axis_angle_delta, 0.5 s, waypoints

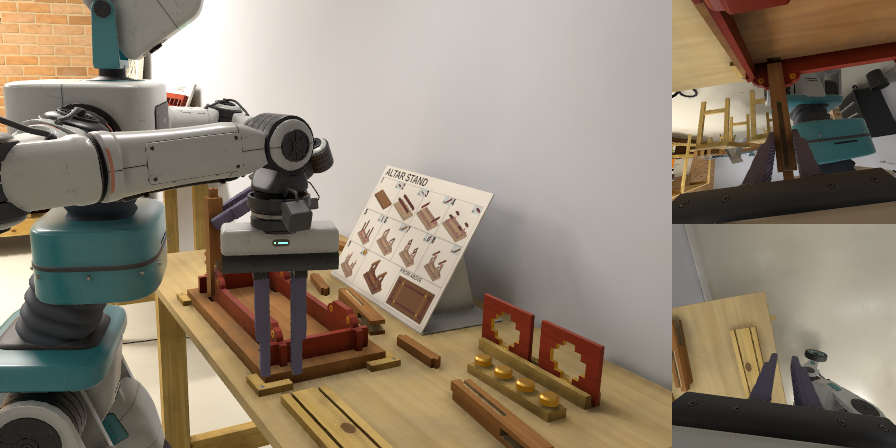R 310 -420 157, 0 0 -100, -100 0 0, 25. L 222 203 192, -84 -28 -47, 31 -95 0, 30. Base. Camera 260 -1156 494, 15 96 -22, 99 -15 1

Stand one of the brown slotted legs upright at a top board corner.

right position: 0.0 0.0 0.0
left position: 0.1 0.0 -1.2; rotation: 0.36 -0.93 0.09 0.1; gripper: 0.0
base: 0.0 0.0 0.0
